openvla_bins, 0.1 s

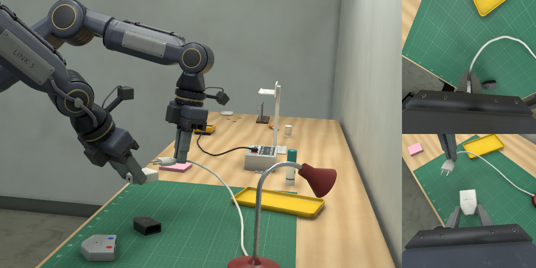R -136 80 1104, 41 68 61, 72 17 -67, 39. L -47 52 1257, -17 98 14, 45 20 -87, 7. Camera 422, 4 -98 -20

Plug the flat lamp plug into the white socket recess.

128 128 128 128 128 128 68 128 130 117 128 112 124 1
